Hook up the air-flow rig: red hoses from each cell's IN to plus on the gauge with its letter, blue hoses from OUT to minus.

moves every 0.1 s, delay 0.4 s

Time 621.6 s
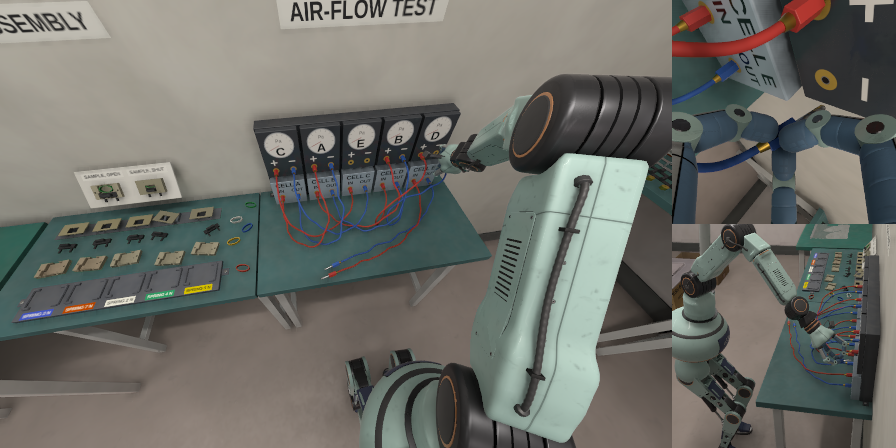C554 R598629421512567573563438547007t500487634i505503629m487508634e567533311 E490554

R499503505498495506500t500508494i498499500m512493491
R499502505496494506500i497499499m513493490
R499501504495494504500t500509493i496499498m514493489
R499501504493495503500
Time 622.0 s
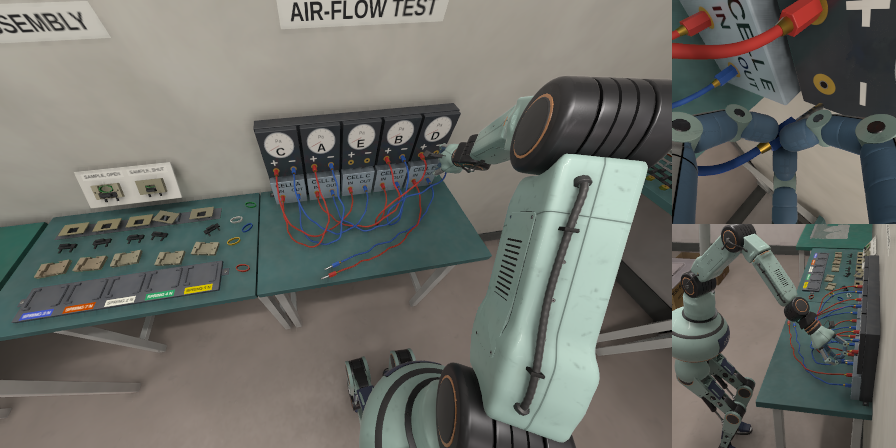C554 R598629422507568573563440550007t500487634i505503629m487508634e568533312 E490554

R499500506493496502500i497499500
R500501506493498500500
R501501505i500500503m512491490
R500500504
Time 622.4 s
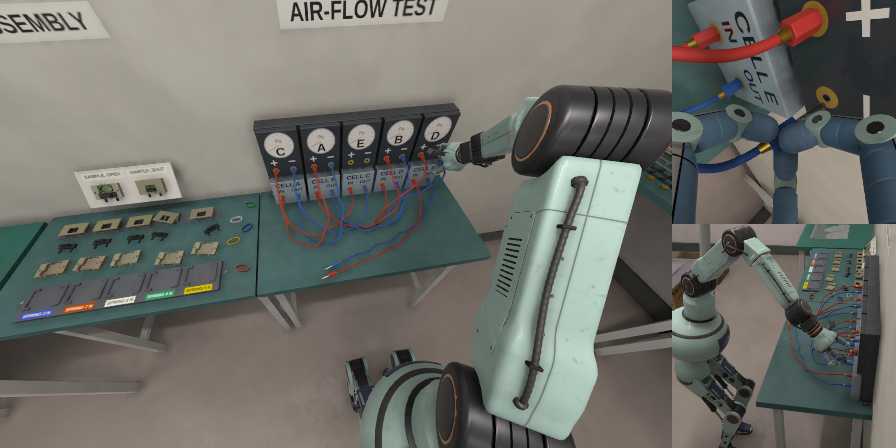C554 R597630423496573568562448559006t500487633i504502627m488509634e571536313 E490554

R499500505500499500500
R499500505
hold
Ri503502504
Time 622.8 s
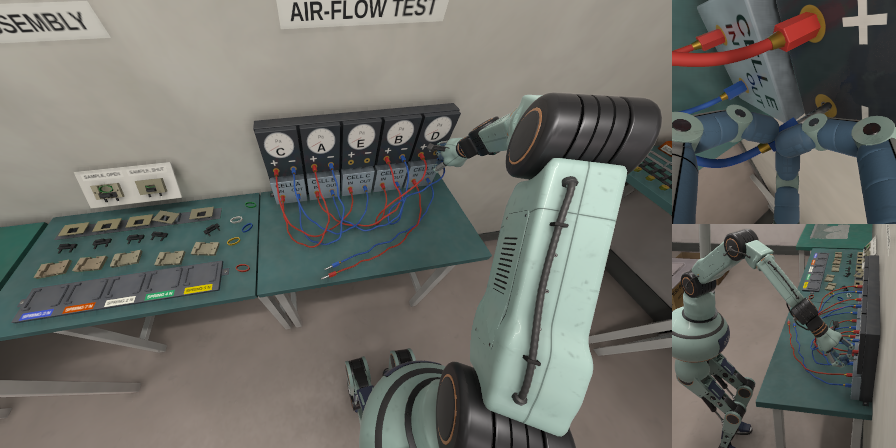C554 R597631425495578562561454564004t500487633i502502626m489510634e572539316 E490554

hold
hold
hold
R500500501502500506500
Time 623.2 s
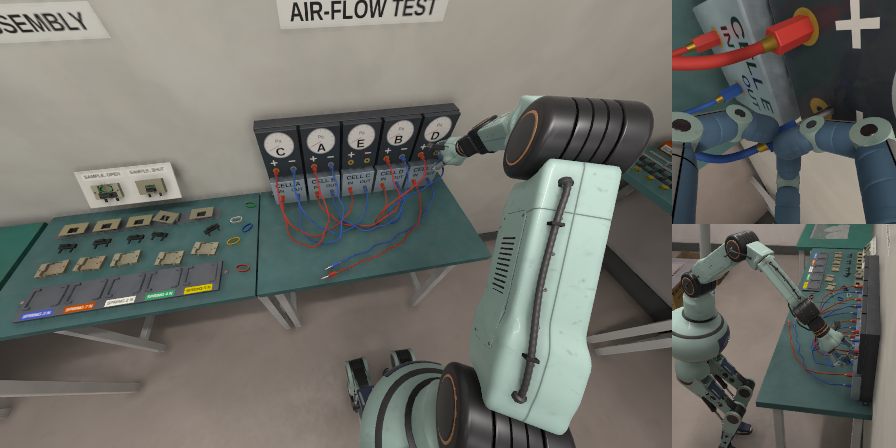C554 R596631426494578562561454565003t500487633i500501625m490510634e572540317 E490554

R500499502505500512500i504502505m511489489
R501499502507500513500
R501498502508500513500
R501499502509500513500
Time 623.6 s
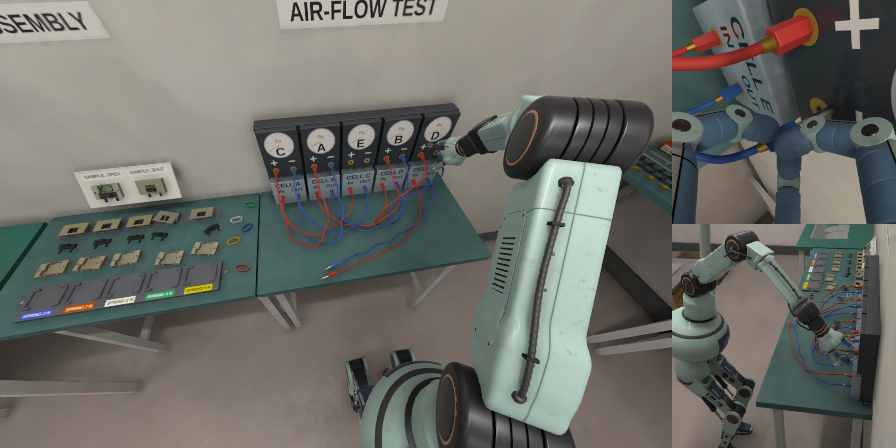C554 R596631426493578562561454564003t500487633i500502625m490510634e572540317 E490554

R501499502510501512500
R501499502511502512500t499509493i505502506
R501499502512503511500t500507495i507504507m507490492
R500499502512504510500
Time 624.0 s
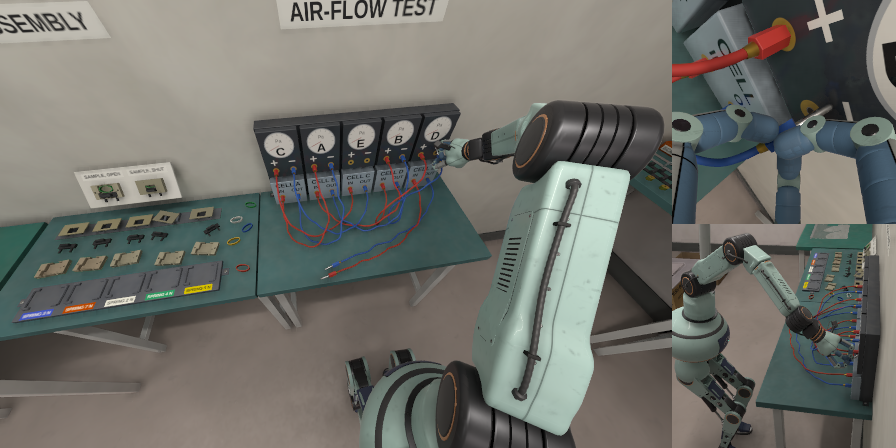C554 R596629427479568570570460560003t500487633i501502625m490510634e577542316 E490554

R500499502511505508500t500508494i505502506m509489490
R500499503507503504500t500507494i505503506m508490491
R500500503503501501500i504502506m508491492
hold
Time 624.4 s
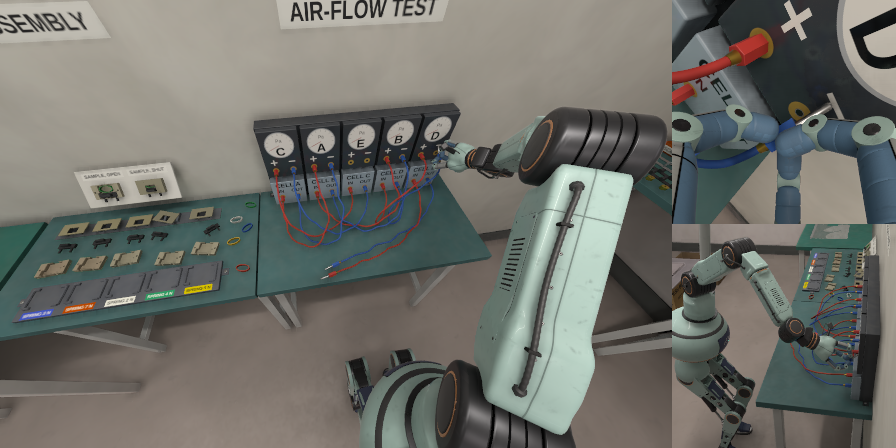C554 R596628428471551581578464551004t500487634i502502626m490510634e580544317 E490554

Rt500509494i503502505m510491491
Rt500509493i502502504m511491489
Rt500510493i501501504m512490489
hold
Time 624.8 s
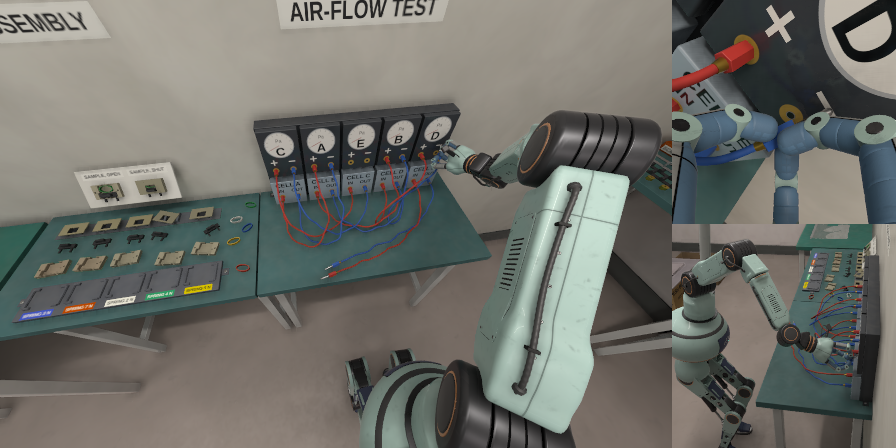C554 R596627429472542586582464544005t500486634i503502627m489509634e581546317 E490554

R500501500
R502500493498502501500
R504500486496503502500t500509493i504502505m510491490
R506499479494506502500t500508494i505503506m509492491
R507500475492508503500m509491491
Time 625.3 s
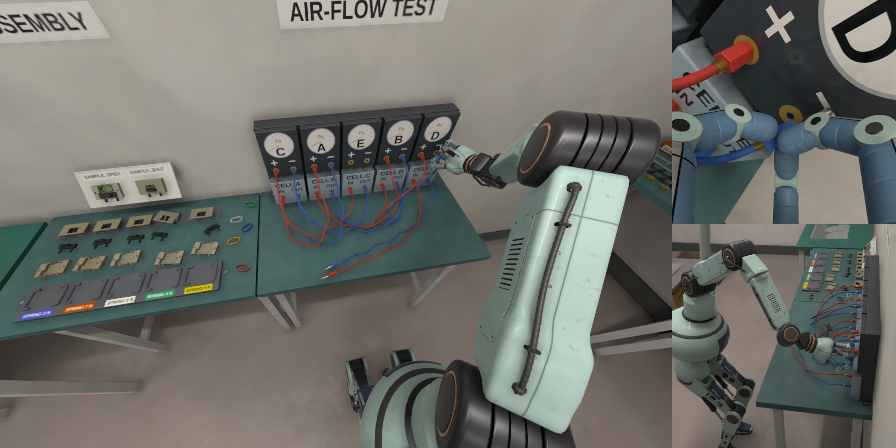C554 R596627429472542586582464544005t500486634i503502627m489509634e581546318 E490554

R506502474490510504500i504502505
R506505474489511504500i500500502m511491490
R505506474489512504500t500509493i497498499
R505507475488513504500m512490489
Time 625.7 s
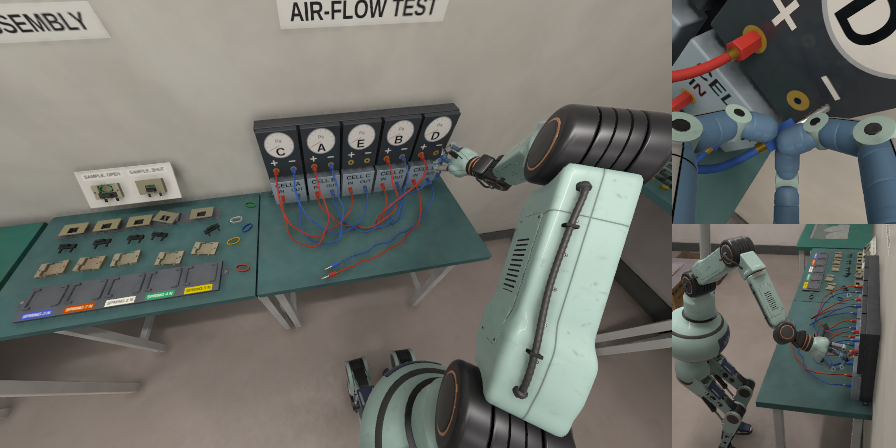C554 R598628424475545586585468542005t500486634i503502627m489509634e580541315 E490554

R504508476489513503500
R504509478490513503500m512491489
R504509477490514503500
R504510477490514502500t500508494m511492490
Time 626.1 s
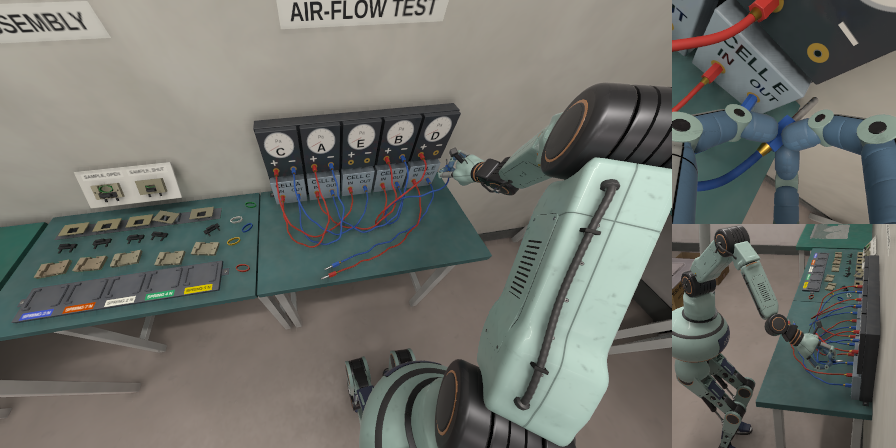C554 R601629413485557581593479531007t500486634i506504630m489509634e577533309 E490554

R504510478490514502500t500509493i496498498m512491489
R503512479490515502500t500508494i497498499m510492491
R503513479491515501500t500509494i496498498m511491490
R502515479492515500500
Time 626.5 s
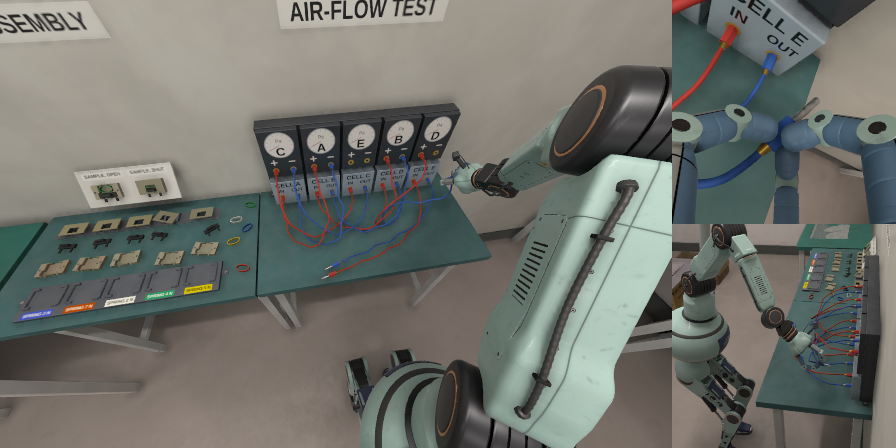C554 R603634402497568573598488515007t500486634i505504629m489509634e574528305 E490554

R502517479492515500500t500508494i499500501m510492491
R501519479491515499500t500506495i502501503m509492492
R500522480491515498500t500507495
R499526480491515498500t500506495i503501504
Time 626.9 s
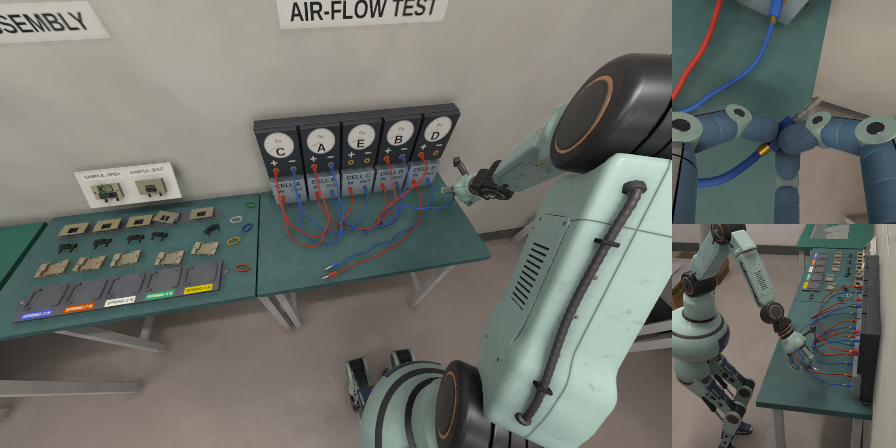C554 R605639393510578562599492494006t500487634i504503628m489509634e571526303 E490554

R499529480492515497500
R499530482493513496500t500507495
R500531487494511497500
R500530491495509497500
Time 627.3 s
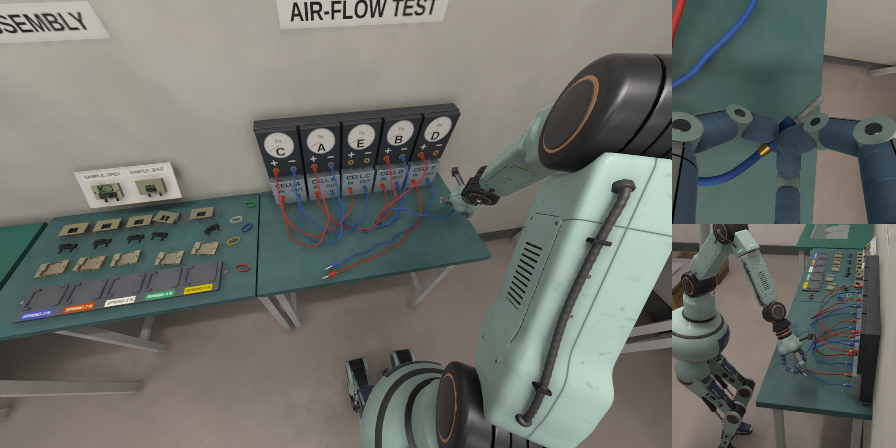C554 R606647384523584549596489473005t500487633i503503627m490510634e568527305 E490554

R501523496496505498500i501501503m509491491
R501517499
R502509501499501500500t500506495
R501503501
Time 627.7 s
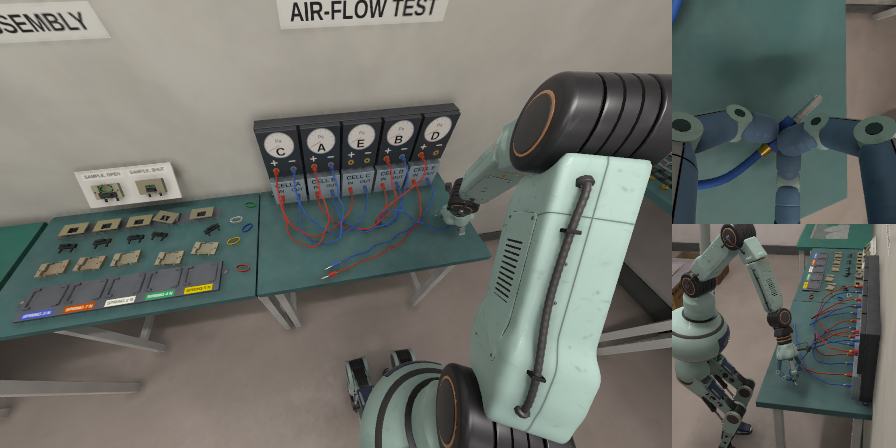C554 R606661376535588533588482456005t500487633i503503627m490510634e567533312 E490554

Rm508491492
hold
Rt500505497i501501502m507493494
Rt500502499i500500501m502498498
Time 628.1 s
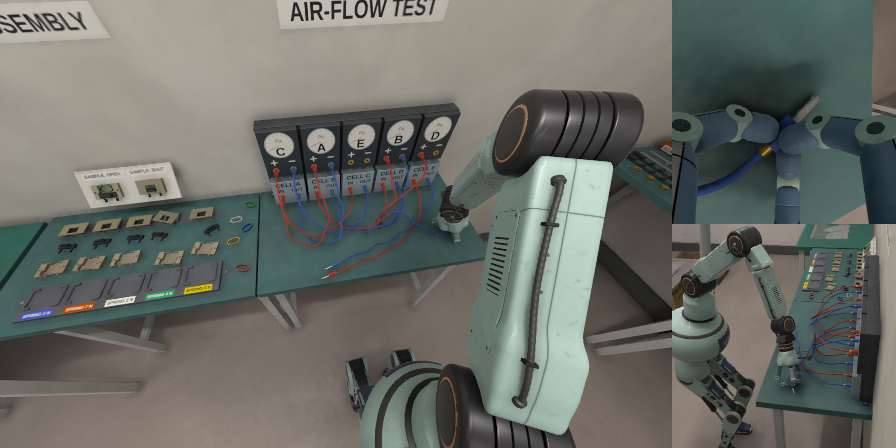C554 R607668375538588528585478453006t500487633i504503628m490510634e567538316 E490554

Rt500499500i501501500m499501500
Rt500496500i503502500m497502500
Rt500494500i505503501m496503500
Rt500490500i513507503m492503499
